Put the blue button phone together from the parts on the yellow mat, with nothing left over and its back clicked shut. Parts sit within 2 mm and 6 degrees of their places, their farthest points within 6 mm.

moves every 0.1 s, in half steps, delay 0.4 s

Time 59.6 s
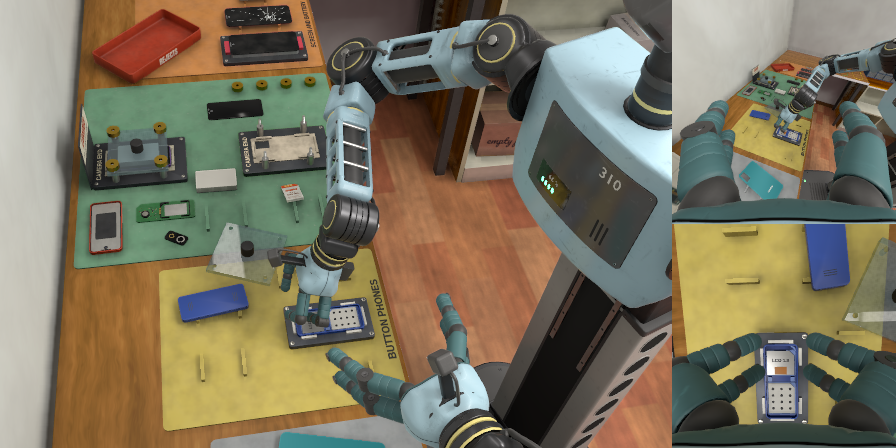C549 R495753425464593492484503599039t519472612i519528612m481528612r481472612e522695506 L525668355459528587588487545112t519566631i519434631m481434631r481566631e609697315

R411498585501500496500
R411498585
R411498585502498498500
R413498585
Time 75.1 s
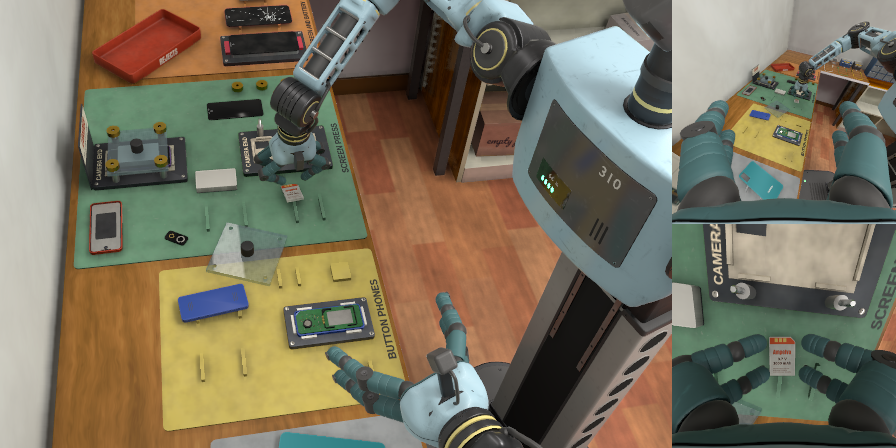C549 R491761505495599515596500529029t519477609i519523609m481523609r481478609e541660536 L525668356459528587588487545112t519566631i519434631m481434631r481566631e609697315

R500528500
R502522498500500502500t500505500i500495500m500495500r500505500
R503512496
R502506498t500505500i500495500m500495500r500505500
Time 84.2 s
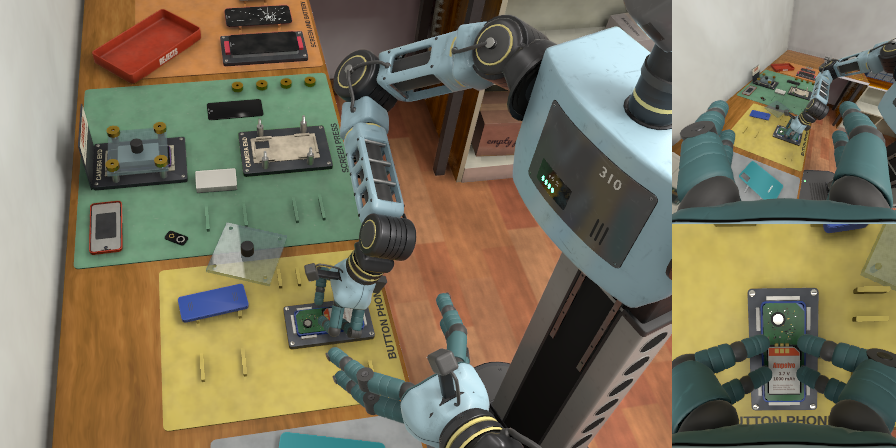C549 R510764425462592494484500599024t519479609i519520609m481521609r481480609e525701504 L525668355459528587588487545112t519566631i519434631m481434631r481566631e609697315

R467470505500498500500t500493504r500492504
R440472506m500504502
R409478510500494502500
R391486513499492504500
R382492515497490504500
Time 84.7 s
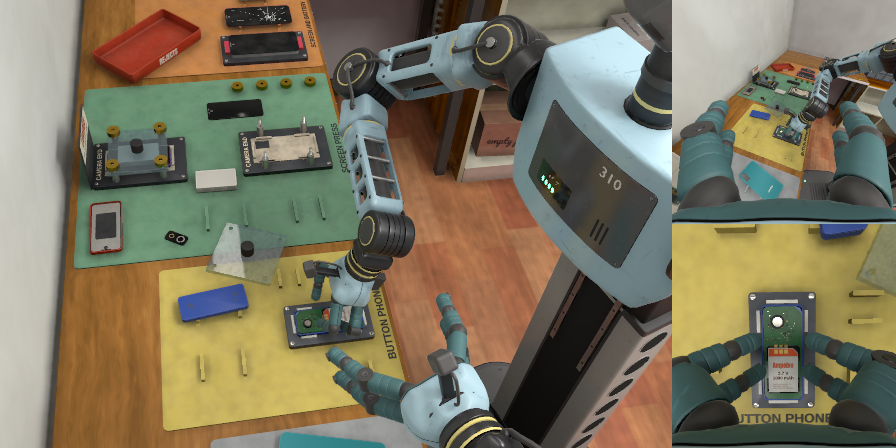C549 R508762425462592494483500599041t519471613i519528613m481528613r481472613e525700504 L525668355459528587588487545112t519566631i519434631m481434631r481566631e609697315

R380494515497490504500
R378496515499492504500
R378494515499492506500
R384494514
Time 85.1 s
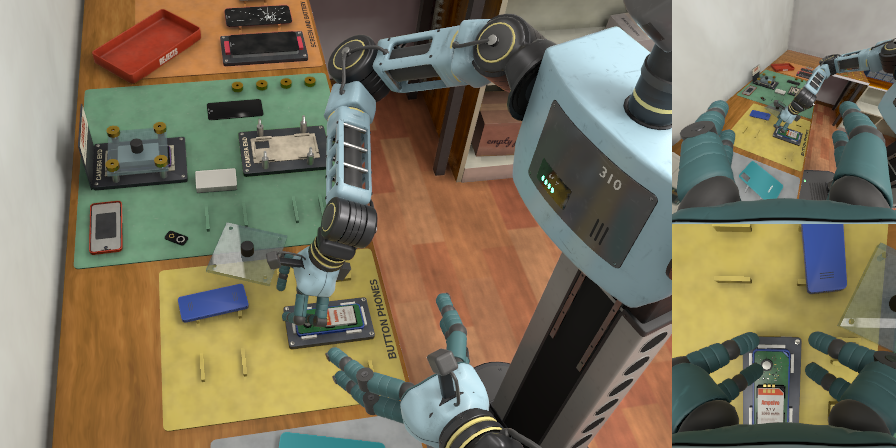C549 R492758427461592492480500598044t519470614i519530614m481530614r481470614e522695506 L525668355459528587588487545112t519566631i519434631m481434631r481566631e609697315

R396496514497494504500
R419496511497494504500
R444496507
R471498503
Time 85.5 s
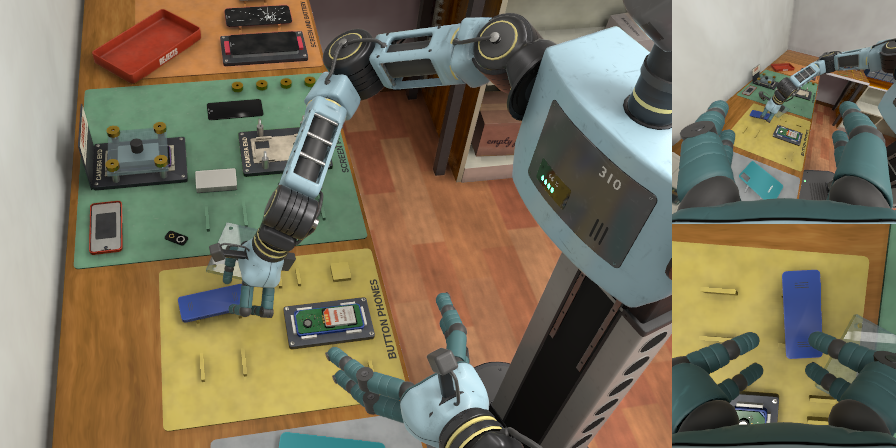C549 R469758429460591490475500597044t519470614i519530614m481530614r481470614e520692505 L525668356459528587588487545112t519566631i519434631m481434631r481566631e609697315

hold
hold
hold
R502500500
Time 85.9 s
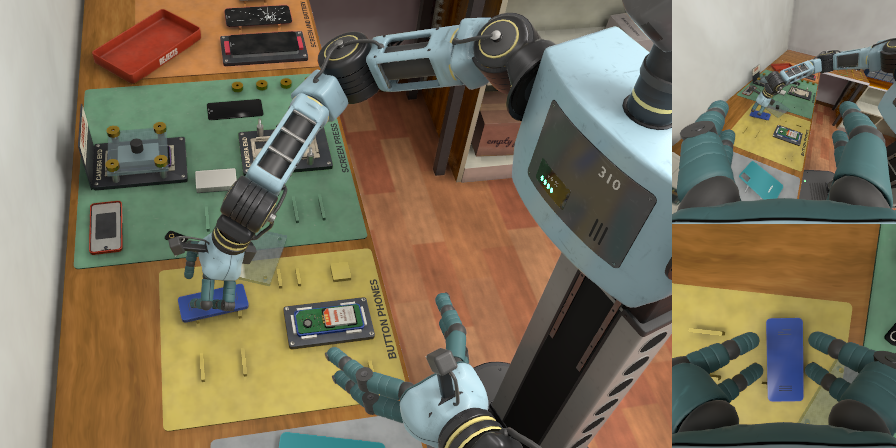C549 R455757431460591487472501596044t519470614i519530614m481530614r481470614e518691502 L525668356459528587588487545112t519566631i519434631m481434631r481566631e609697315

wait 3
R504506501
R506516501502500500500
R506528501
R506532499502498500500
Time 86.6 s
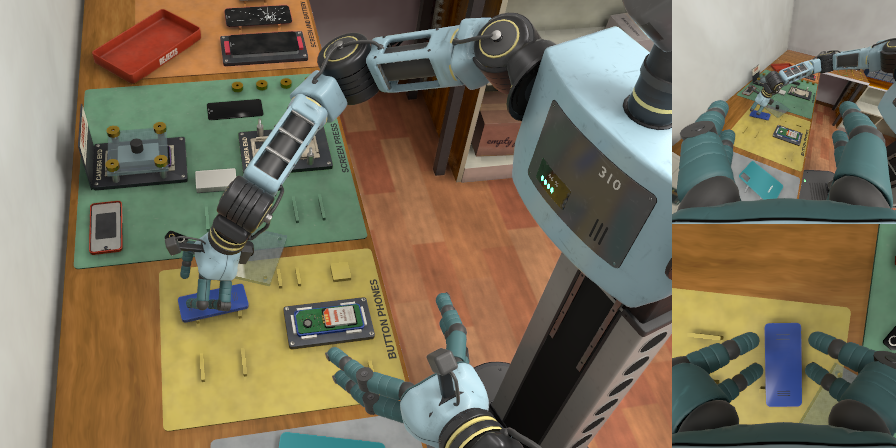C549 R454757431459590487472501596044t519470614i519530614m481530614r481470614e518691501 L525668356459528587588487545112t519566631i519434631m481434631r481566631e609697315

R504528501
R502520500t500504496i500496496m500496496r500504496
R502512500t500501500i500499500m500499500r500501500
R502506500t500503499i500495498m500495498r500505498
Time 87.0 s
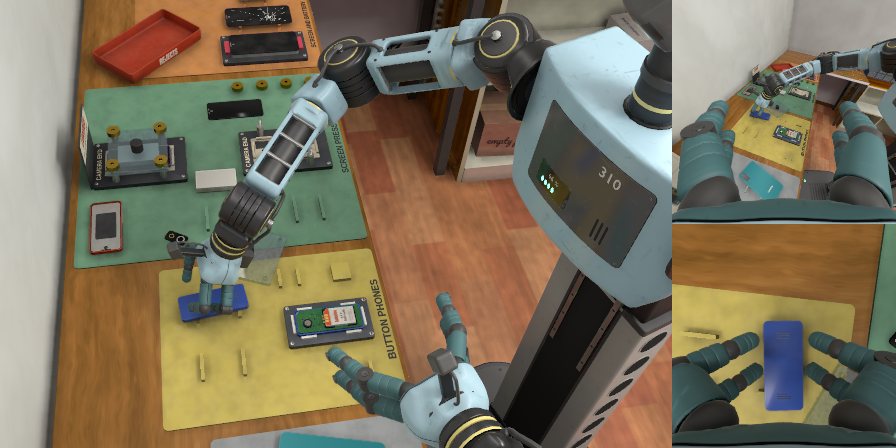C549 R455761431459590488471500596044t519470614i519530614m481530614r481470614e518692500 L525668356459528587588487545112t519566631i519434631m481434631r481566631e609697315

R502502500t500503497i500497497m500494496r500503497
Rt500501499i500500499m500500499r500500499
Rt500501499i500498499m500498499r500503499
R502500500t500502500i500495499m500496499r500506499
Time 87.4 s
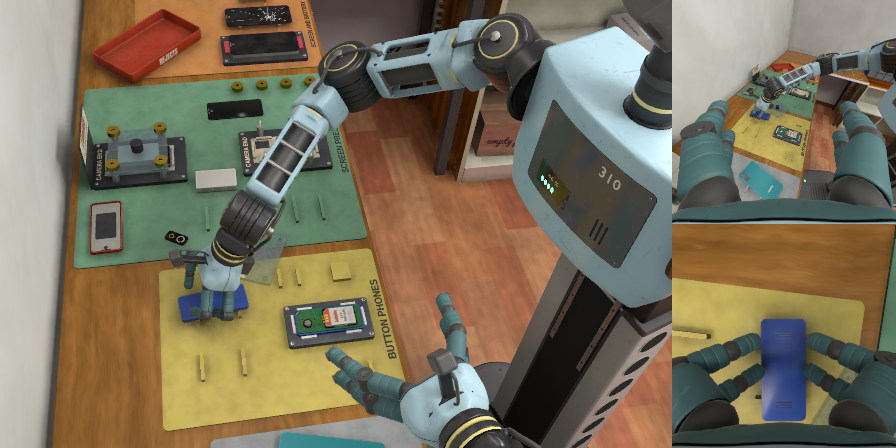C549 R455765431459590488471499596040t519472613i519528613m481528613r481472613e518694499 L525668356459528587588487545112t519566631i519434631m481434631r481566631e609697315

Rt500504498i500494497m500494497r500507497
Rm500494497r500506497
hold
R502498500
R502490500
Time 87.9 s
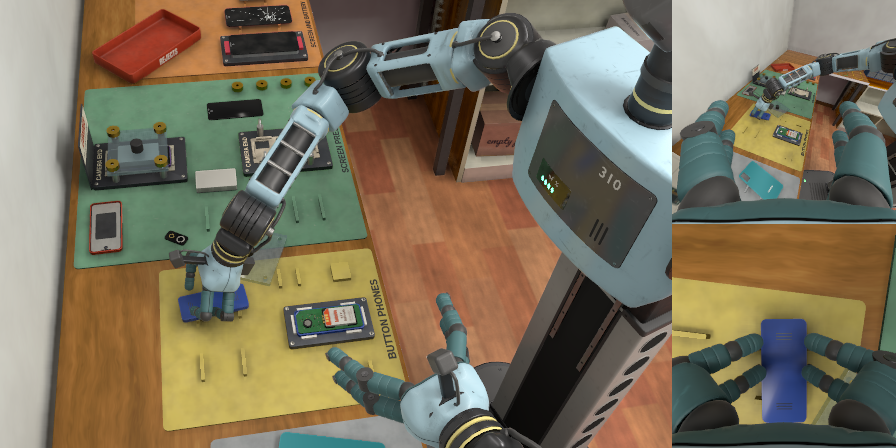C549 R455765431459590488471499596034t519475611i519525611m481526611r481474611e518694499 L525668356459528587588487545112t519566631i519434631m481434631r481566631e609697315

R506480501
R527468498500502502500
R552464494
R582468491500506500500
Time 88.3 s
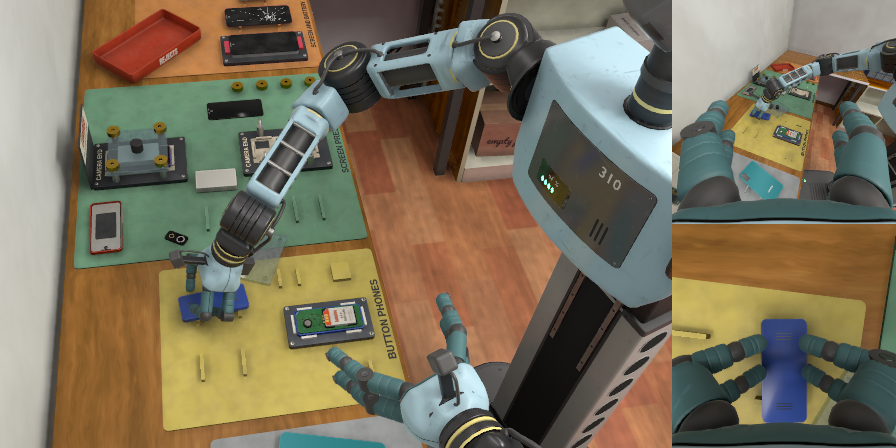C549 R455765431459590488471499596027t519478609i519521608m481526611r481474611e518694499 L525668356459528587588487545112t519566631i519434631m481434631r481566631e609697315

R605478487500508500500
R620488485500510498500
R626492484500510498500
R628496484500510498500
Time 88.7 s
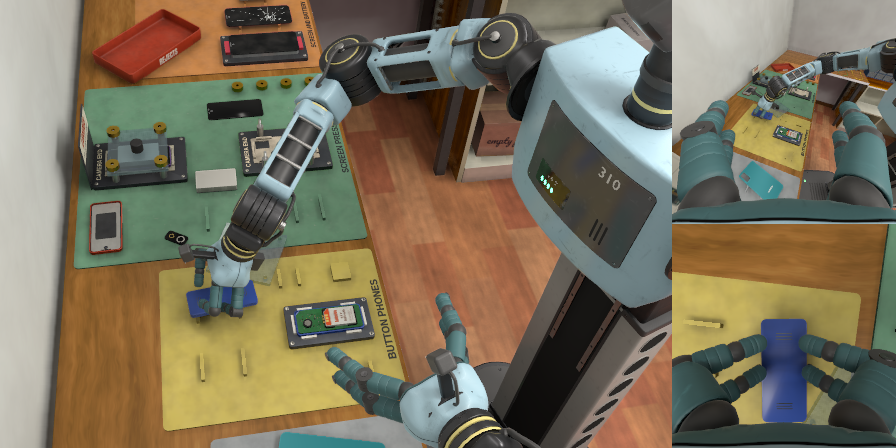C549 R461759430458590488472499596027t519478609i519521608m481526611r481474611e519692502 L525668356459528587588487545112t519566631i519434631m481434631r481566631e609697315

R626496484500510500500e507518493
R616500484500508500500
R601504488500508498500
R572512491
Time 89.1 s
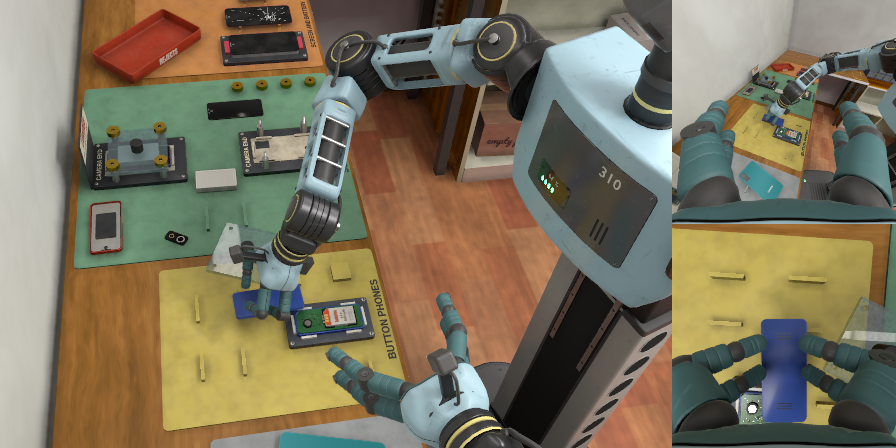C549 R482757427458590491477499597027t519478609i519521608m481526611r481474611e521693506 L525668356459528587588487545112t519566631i519434631m481434631r481566631e609697315

R543514495
R520512499
R508506499
R504502501
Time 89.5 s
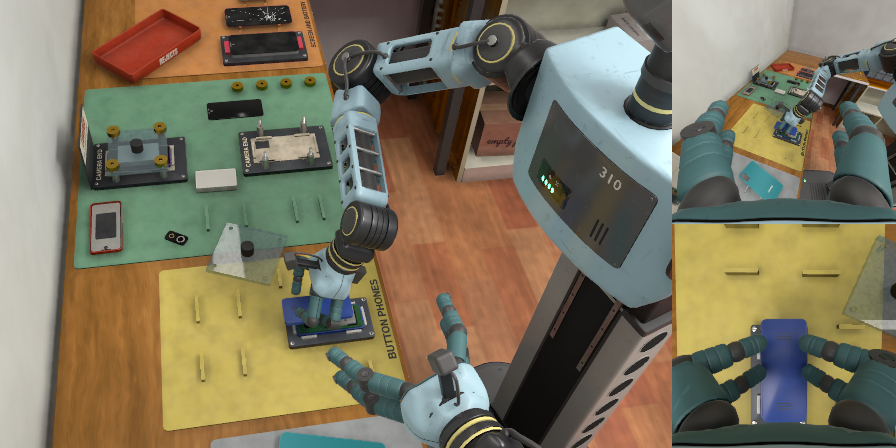C549 R501757425457590493482500598027t519478609i519521608m481526611r481474611e523697505 L525668356459528587588487545112t519566631i519434631m481434631r481566631e609697315

hold
hold
hold
hold
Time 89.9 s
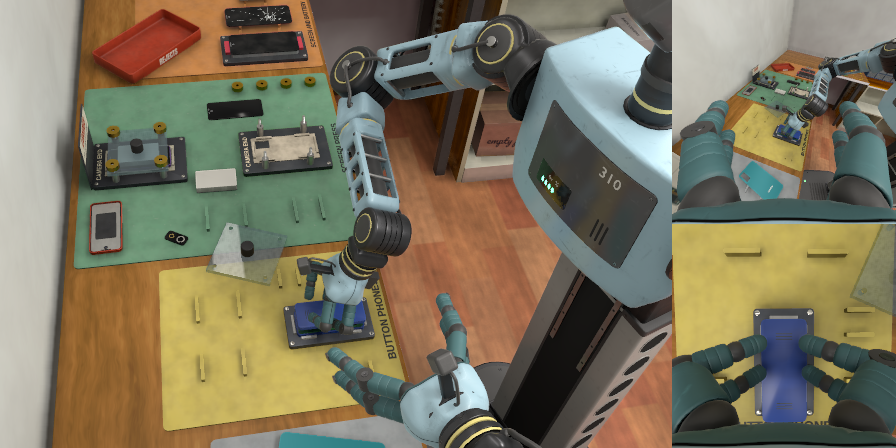C549 R505759424458590493483500599027t519478609i519521608m481526611r481474611e524699504 L525668356459528587588487545112t519566631i519434631m481434631r481566631e609697315

R500506502498500502500t500499501i500501501m500495498r500505498
R500514502m500496498
R500516502i500502501r500504498
R502514500498500500500t500499500
R502510500m500497498
R502510500
